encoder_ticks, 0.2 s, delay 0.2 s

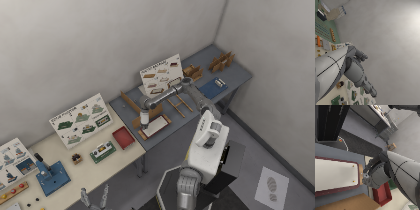R joints 44 56 -55 113 93 -66 -66, 528 -171 110, 17 2 -99, -47 88 -6, 13, tips 16 35 134, 26 65 135, 6 65 135, -11 47 60. L joints -21 56 29 134 64 -18 103, 509 452 487, 57 -81 17, -82 -57 2, 104, tips 9 10 133, 25 -112 135, 7 -113 135, -11 -113 131. Torso joints 807. Base. Camera 146 596 1735, 19 -51 -84, -91 -41 4
2552,2683,1423,3339,3108,1299,1298,13,16,35,134,26,65,135,6,65,135,-11,47,60,1814,2686,2378,3573,2778,1848,3217,104,9,10,133,25,-112,135,7,-113,135,-11,-113,131,807,0,0,2048

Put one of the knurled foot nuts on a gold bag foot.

2574,2624,1370,3302,3179,1184,1214,0,16,45,131,25,59,134,7,60,133,-11,46,60,1813,2686,2379,3574,2779,1849,3216,104,9,10,133,25,-112,135,7,-113,135,-11,-113,131,807,0,0,2048
